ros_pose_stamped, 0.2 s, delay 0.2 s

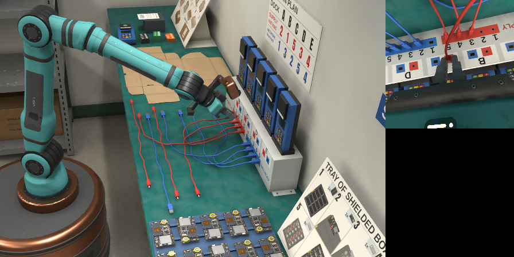R 787 -237 125, 75 6 -66, -8 100 1, 12. Base. Camera 305 -1656 1098, 19 80 -57, 98 -21 3
pose: {position: {x: 0.7868, y: -0.2368, z: 0.1253}, orientation: {x: -0.032, y: 0.911, z: 0.020, w: 0.411}}
gripper: {position: 0.0115}
base: {forward: 0.0000, left: 0.0000, turn_left: 0.000}

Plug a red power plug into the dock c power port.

pose: {position: {x: 0.7977, y: -0.2379, z: 0.1125}, orientation: {x: -0.002, y: 0.912, z: 0.000, w: 0.410}}
gripper: {position: 0.0005}
